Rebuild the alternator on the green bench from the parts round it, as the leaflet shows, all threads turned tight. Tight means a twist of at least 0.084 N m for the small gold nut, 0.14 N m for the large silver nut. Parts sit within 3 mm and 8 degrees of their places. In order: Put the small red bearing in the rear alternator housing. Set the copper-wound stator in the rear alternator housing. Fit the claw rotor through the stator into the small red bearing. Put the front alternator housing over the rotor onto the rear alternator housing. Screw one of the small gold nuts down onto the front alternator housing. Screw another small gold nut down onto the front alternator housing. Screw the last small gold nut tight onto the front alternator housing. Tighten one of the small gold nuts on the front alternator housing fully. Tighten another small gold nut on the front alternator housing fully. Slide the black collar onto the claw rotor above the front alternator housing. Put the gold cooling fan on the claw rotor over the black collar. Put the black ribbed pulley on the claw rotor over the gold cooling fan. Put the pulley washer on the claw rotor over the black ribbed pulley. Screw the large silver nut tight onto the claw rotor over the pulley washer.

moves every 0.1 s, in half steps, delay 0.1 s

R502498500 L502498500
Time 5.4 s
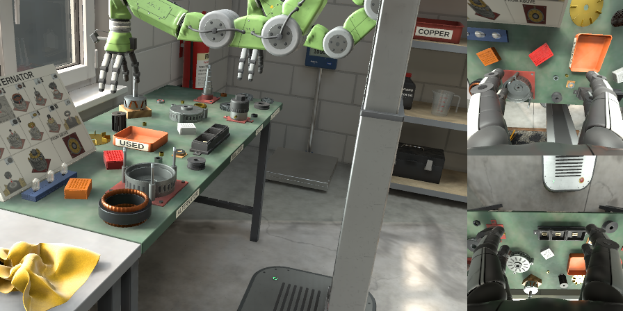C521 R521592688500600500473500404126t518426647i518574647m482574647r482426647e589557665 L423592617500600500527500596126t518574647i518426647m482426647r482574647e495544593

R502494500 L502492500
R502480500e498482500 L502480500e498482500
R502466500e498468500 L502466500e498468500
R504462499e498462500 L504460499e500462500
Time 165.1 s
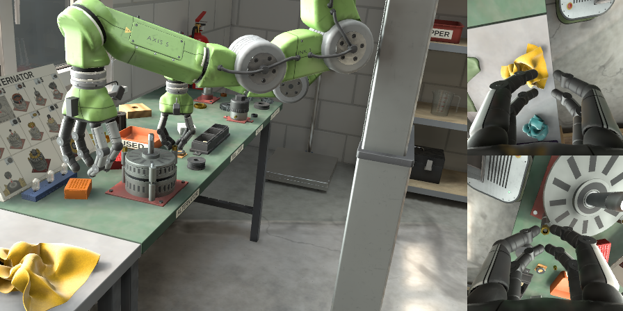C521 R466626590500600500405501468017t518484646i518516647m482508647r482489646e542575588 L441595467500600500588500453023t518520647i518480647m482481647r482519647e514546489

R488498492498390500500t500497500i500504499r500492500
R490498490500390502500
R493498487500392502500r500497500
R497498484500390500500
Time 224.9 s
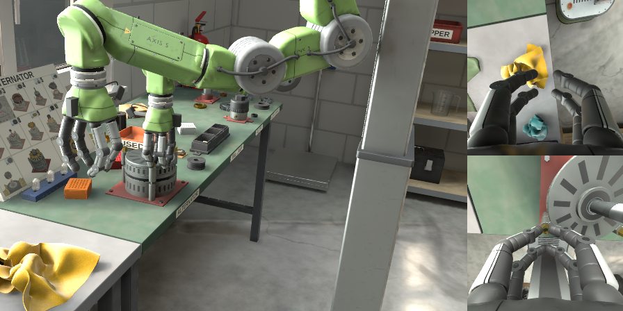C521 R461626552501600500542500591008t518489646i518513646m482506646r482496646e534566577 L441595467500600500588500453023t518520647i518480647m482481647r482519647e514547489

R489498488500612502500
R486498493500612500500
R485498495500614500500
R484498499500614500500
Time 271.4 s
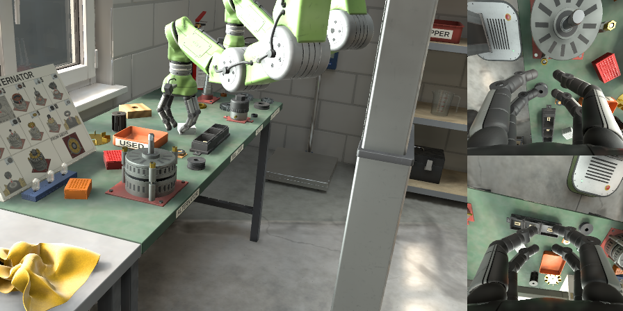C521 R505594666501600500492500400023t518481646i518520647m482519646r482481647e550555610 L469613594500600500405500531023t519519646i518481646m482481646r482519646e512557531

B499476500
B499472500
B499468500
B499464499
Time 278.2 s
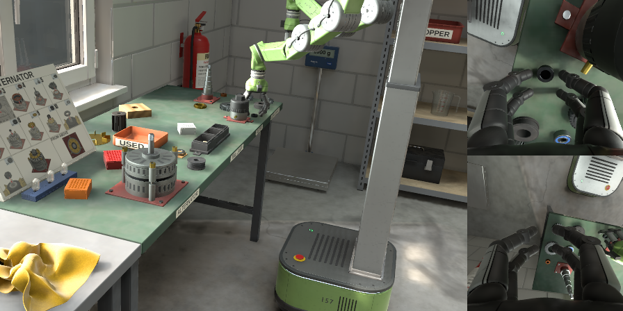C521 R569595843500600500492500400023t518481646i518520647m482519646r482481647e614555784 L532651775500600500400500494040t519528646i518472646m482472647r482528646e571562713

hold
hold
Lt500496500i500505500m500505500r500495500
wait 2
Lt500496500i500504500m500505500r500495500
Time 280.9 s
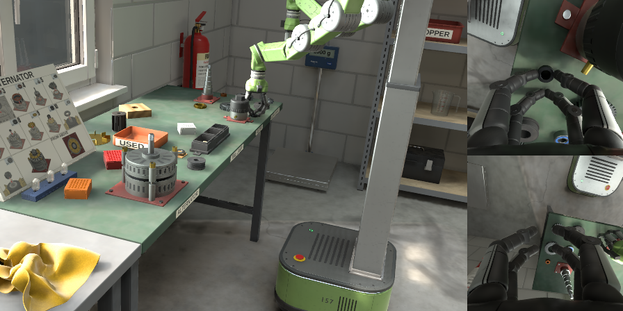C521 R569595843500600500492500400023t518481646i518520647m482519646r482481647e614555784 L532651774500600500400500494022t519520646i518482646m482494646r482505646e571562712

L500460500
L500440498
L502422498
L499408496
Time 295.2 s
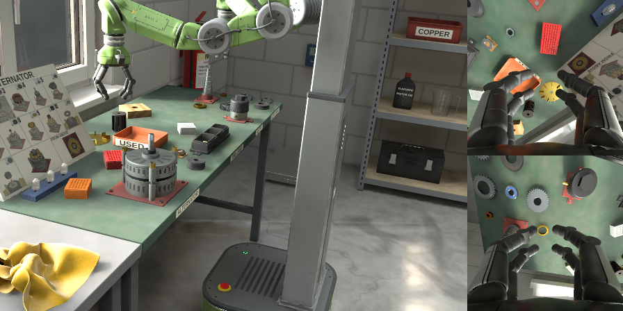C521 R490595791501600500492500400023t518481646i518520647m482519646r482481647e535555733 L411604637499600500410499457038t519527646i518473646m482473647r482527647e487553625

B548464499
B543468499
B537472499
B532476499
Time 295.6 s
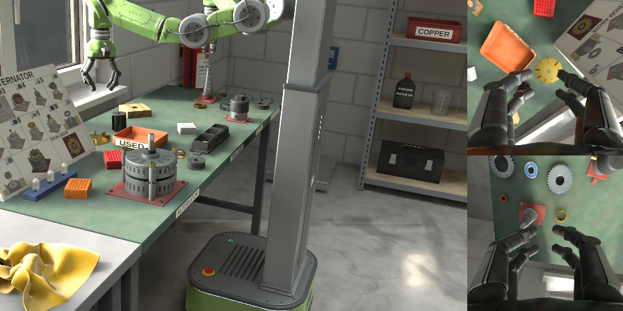C521 R476595812501600500492500400023t518481646i518520647m482519646r482481647e521555753 L397604657499600500410499457038t519527646i518473646m482473647r482527647e474553645

B526481499
B518487499
B510492500
hold
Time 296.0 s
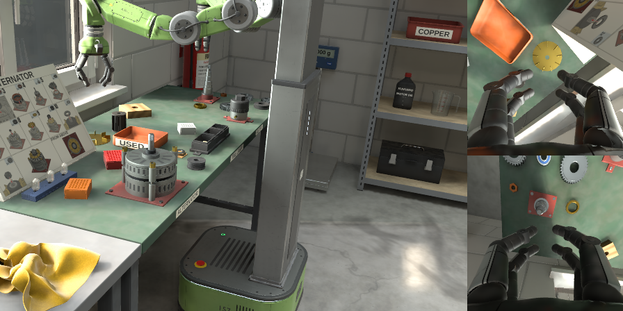C521 R470595820501600500491500400023t518481646i518520647m482519646r482481647e515555761 L391604666499600500409499458038t519527646i518473646m482473647r482527647e468553654

hold
hold
hold
hold
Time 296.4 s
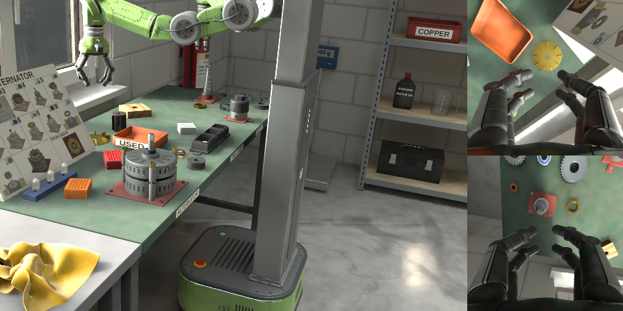C521 R471594819500600500492500400023t518481646i518520647m482519646r482481647e515555761 L392604665499600500409499458038t519527646i518473646m482473647r482527647e468553654

hold
hold
hold
hold
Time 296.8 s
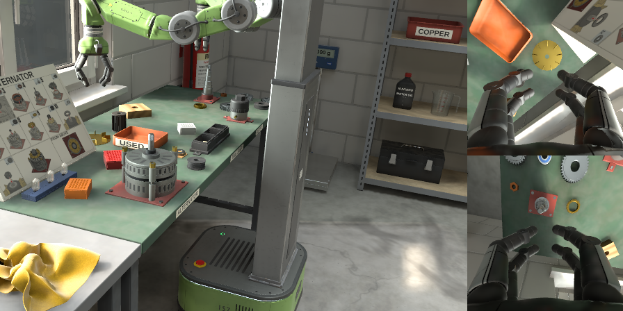C521 R470595820501600500492500400023t518481646i518520647m482519646r482481647e515555762 L391604666499600500409499458038t519527646i518473646m482473647r482527647e467553654

hold
L498508500500498500500t500497500i500504500m500504500r500496500
L493522504500494498500t500491500i500509500m500510500r500490500
L487540509500488500500t500497499i500504499m500504499r500495499
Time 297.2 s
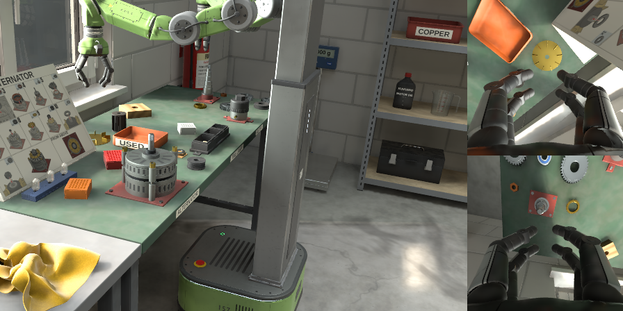C521 R471594820500600500492500400023t518481646i518520647m482519646r482481647e515555762 L391606666500600500410500456032t519524646i518476646m482476647r482524647e466554655

L484558511500484500500t500487496i500519494m500519494r500481494
L480572512500480500500t500497500i500503500m500503500r500497500
L476582515500478502500i500502501m500502501r500498501
L475588517500476502500t500500502i500498503m500497503r500503503
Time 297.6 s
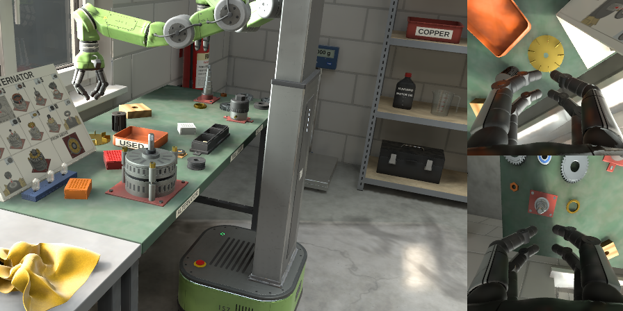C521 R470595820500600500492500400023t518481646i518520647m482519646r482481647e515555762 L386622669501600500418500443016t519517646i518484645m482485645r482515645e462558656

L475586515500476502500t500491497i500514495m500515495r500485495
L478576513500478502500t500499500i500501500m500500501r500500501
L482564512500482502500t500495498i500508497m500509497r500491497
L487544509501486504500t500504502i500493503m500492502r500508502
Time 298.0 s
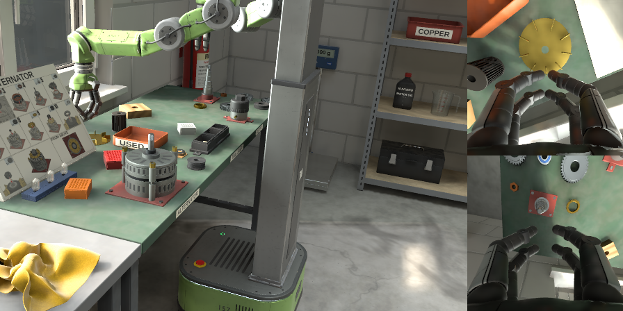C521 R470595820500600500492500400023t518481646i518520647m482519646r482481647e515555762 L381639672501600500428501430007t519513645i518489644m482490645r482510645e454560658

L493526506501492504500m500495501
L500512502r500507502
Lm500497501
L502500500500500500500
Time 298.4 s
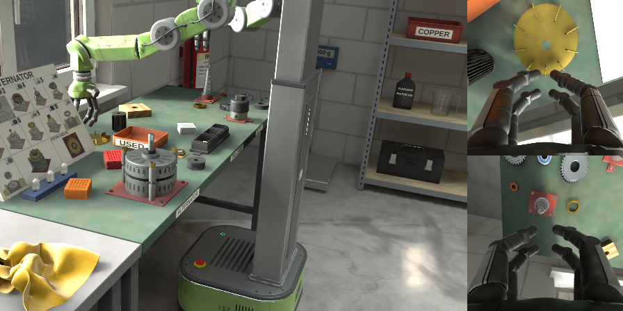C521 R470594820500600500492500400023t518481646i518520647m482519646r482481647e515555762 L380643673500600500431500428014t519515646i518485646m482485646r482515646e453560659

hold
hold
L502504498
L502508498
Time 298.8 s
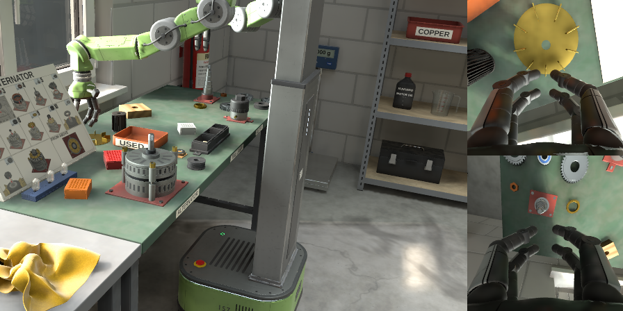C521 R470595820500600500492500400023t518481646i518520647m482519646r482481647e515555762 L379644673500600500431500428015t519515646i518485646m482485646r482515646e453560659

L502516498
L500522498
L500522498
L502520500
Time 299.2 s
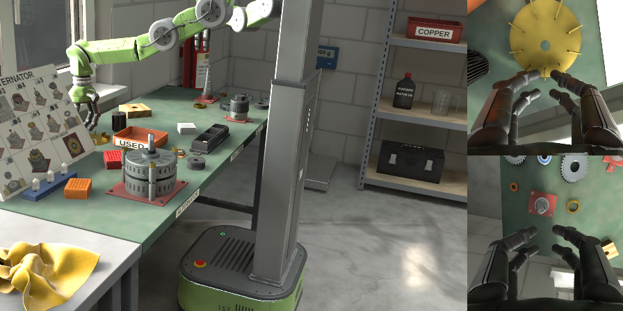C521 R470594820500600500492500400023t518481646i518520647m482519646r482481647e515555762 L379648673500600500431500428015t519515646i518485646m482485646r482515646e451560659

L502512500
L504508499
hold
hold
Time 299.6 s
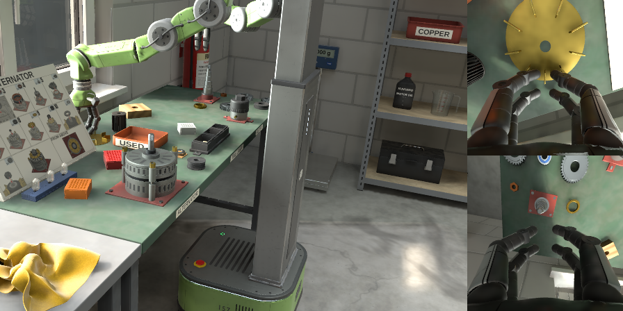C521 R470594820500600500492500400023t518481646i518520647m482519646r482481647e515555762 L379650673500600500431500428015t519515646i518485646m482485646r482515646e451561659

hold
Lt500498500i500502500m500502500r500498500
Lt500496500i500505500m500504500r500495500
Lt500496500
Lt500496500i500505500m500504500r500495500
Lt500496500i500505500m500504500r500495500
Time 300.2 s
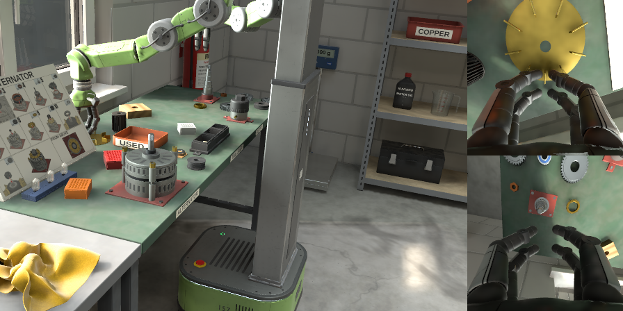C521 R470595820500600500492500400023t518481646i518520647m482519646r482481647e515555762 L379650673500600500431500428006t519511646i518489646m482489646r482511647e451561659

Lt500496500i500505500m500504500r500495500
Lt500496500i500505500m500504500r500495500
Lt500496500i500500499m500504500r500496500
Lt500495498i500508496m500507497r500493497
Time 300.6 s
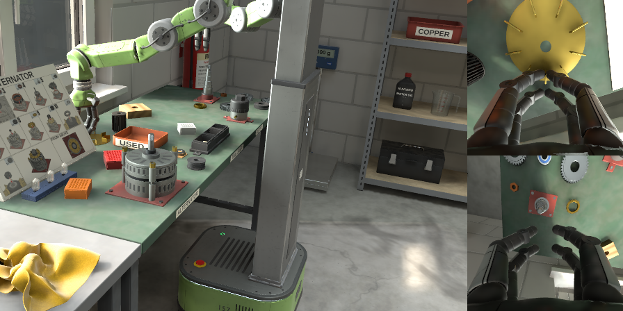C521 R470595820500600500492500400023t518481646i518520647m482519646r482481647e515555762 L379650673500600500431500428000t519508647i518492647m482492647r482506647e451561659

Lt500484491i500525486m500523487r500477486
Lt500475483i500539473m500536474r500464473
Lt500472480i500542468m500539469r500461468
Lm500539470r500461469
Lm500538471
Lt500473482
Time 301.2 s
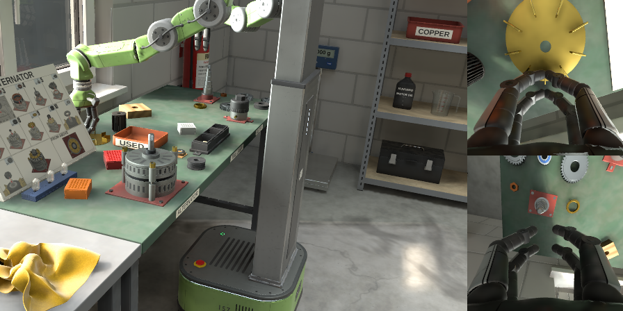C521 R470594820500600500492500400023t518481646i518520647m482519646r482481647e515555762 L379650673500600500431500428000t519505645i518494646m482495645r482504645e451561659

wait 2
L502494500
L502486500
L502472498
L502458498500498500500
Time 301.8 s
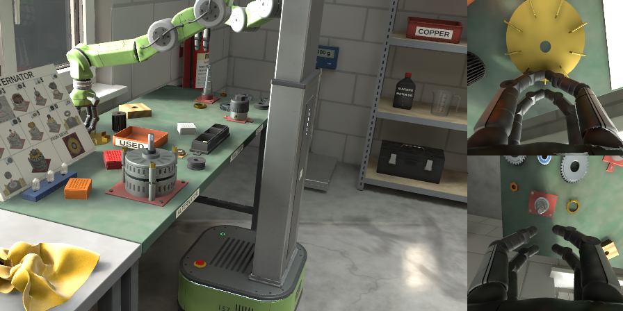C521 R470595820500600500492500400023t518481646i518520647m482519646r482481647e515555762 L379649673500600500431500428000t519505645i518494646m482495645r482504645e452561659

L503438495500492500500
L508424490500484500500
L511422484500474500500
L514428479500464498500
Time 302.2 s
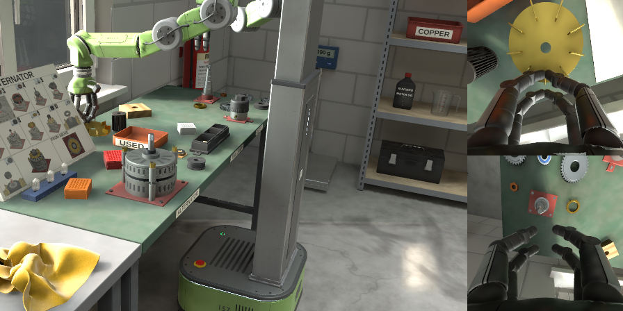C521 R470595820501600500492500400023t518481646i518520647m482519646r482481647e515555762 L380635672499600500437500422000t519505645i518494646m482495645r482504645e457558657

L518438476500458498500
L519448474500456498500
L519454472500454498500
L519456472500452498500
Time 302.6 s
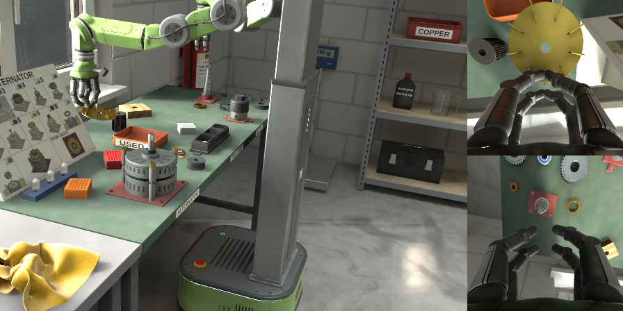C521 R470595820500600500492500400023t518481646i518520647m482519646r482481647e515555762 L384622667499600500465500406000t519505645i518494646m482495645r482504645e462555655

L519458474500454498500
L519456474500454498500
L519456474500454498500
L519456474500456498500
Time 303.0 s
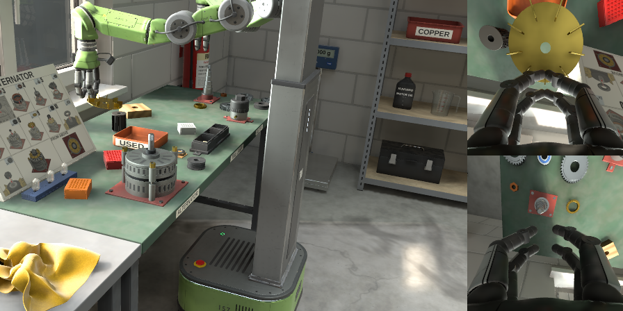C521 R470594820500600500492500400023t518481646i518520647m482519646r482481647e515555762 L388613661499600500500500400000t519505645i518494646m482495645r482504645e466552653

L519456474500456498500
L519458474500456498500
L518462476500460498500
L514466479500466498500
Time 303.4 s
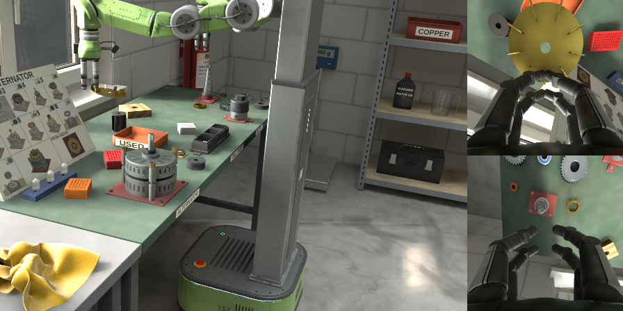C521 R470594820500600500492500400023t518481646i518520647m482519646r482481647e515555762 L391604655499600500533500406000t519505645i518494646m482495645r482504645e469547651

L511476485500474498500e503494495
L507486493500484500500e500502498
L503492495e498500498
Le496498499
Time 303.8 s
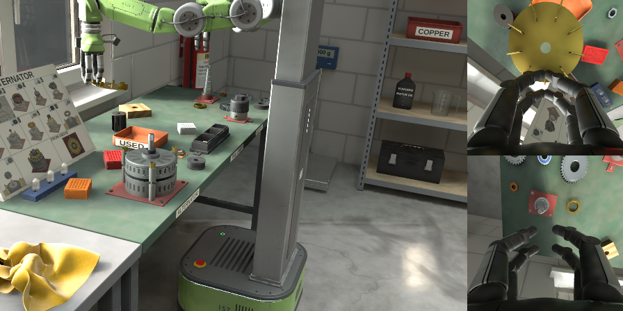C521 R470594820500600500492500400023t518481646i518520647m482519646r482481647e515555762 L393599652499600499549500413000t519505645i518494646m482495645r482504645e470547651

L502498500502500498500
L502498500
hold
hold
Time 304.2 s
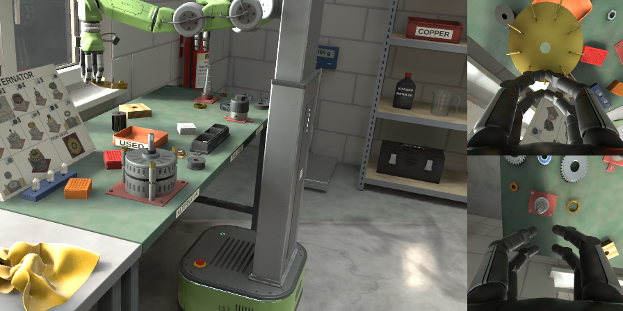C521 R470594820500600500492500400023t518481646i518520647m482519646r482481647e515555762 L393599652500600500549500413000t519505645i518494646m482495645r482504645e470546651

B496503500
B489508500
B481514500
B473520500
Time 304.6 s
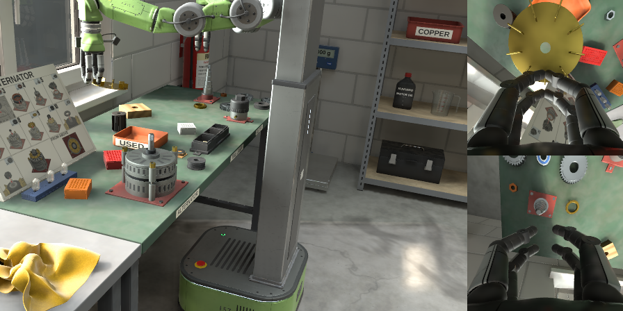C521 R472595818501600499492500400023t518481646i518520647m482519646r482481647e518555757 L395600650500600499549499413000t519505645i518494646m482495645r482504645e473546646

B466525500
B461529500
B456533500
B451536500
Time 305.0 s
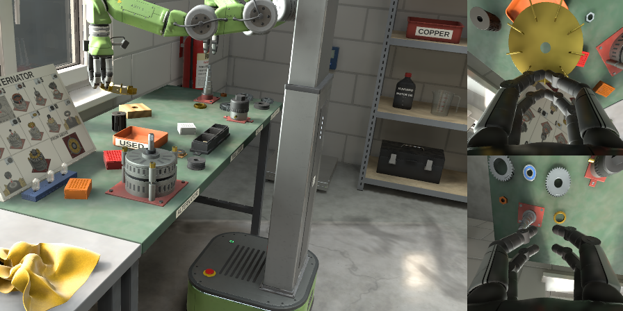C521 R484594801500600500492500400023t518481646i518520647m482519646r482481647e530555740 L407599633500600500549500413000t519505645i518494646m482495645r482504645e485546629

B448538500
B447539500
B446540500
B447540501
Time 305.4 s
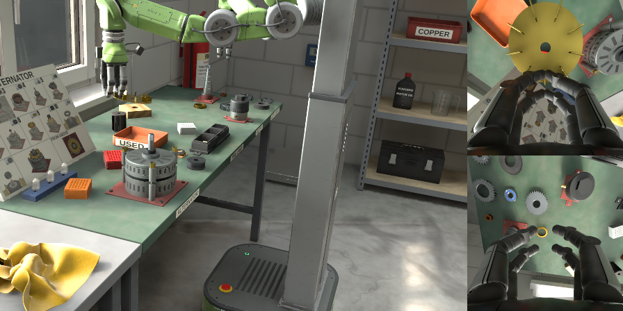C521 R500595777500600500492500400023t518481646i518520647m482519646r482481647e547555716 L423599610500600500549500413000t519505645i518494646m482495645r482504645e502546605

B449539501
B452537500
B455534500
B459530500
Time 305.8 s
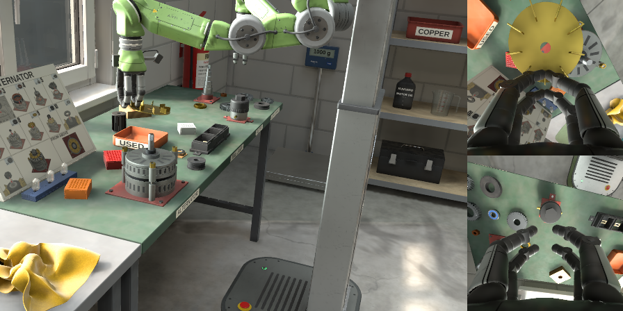C521 R516594754500600500492500400023t518481646i518520647m482519646r482481647e562555694 L439599586500600500549500413000t519505645i518494646m482495645r482504645e517546583

B465525500
B472521500
B479515500
B487510500
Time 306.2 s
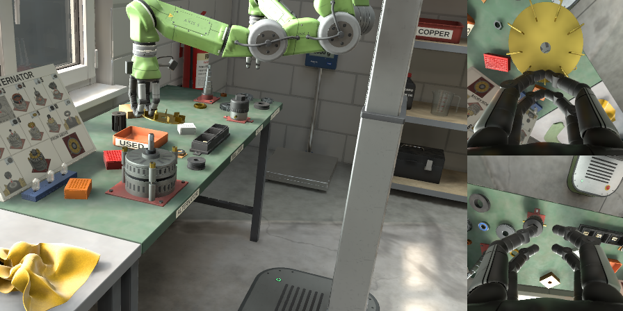C521 R527594739500600500492500400023t518481646i518520647m482519646r482481647e571555681 L450599571500600500549500413000t519505645i518494646m482495645r482504645e526546569

B494504500
hold
hold
hold
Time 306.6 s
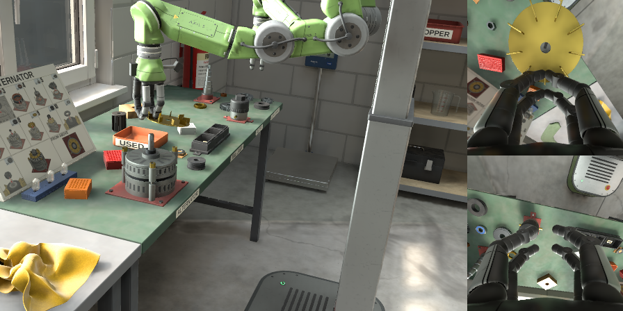C521 R528594737500600500492500400023t518481646i518520647m482519646r482481647e573555679 L451599569500600500549500413000t519505645i518494646m482495645r482504645e527546568

hold
hold
hold
hold
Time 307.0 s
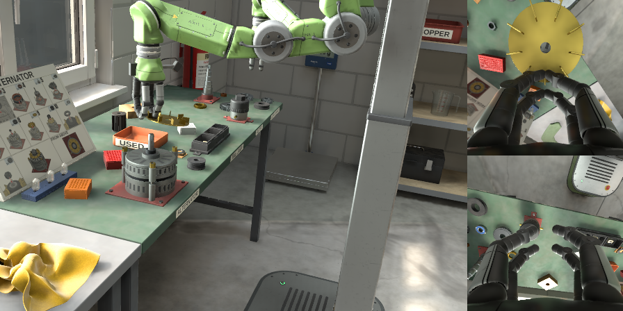C521 R528594737500600500492500400023t518481646i518520647m482519646r482481647e573555679 L451599569500600500549500413000t519505645i518494646m482495645r482504645e528546568

hold
hold
L507498493
L513500481500498500500e509510496
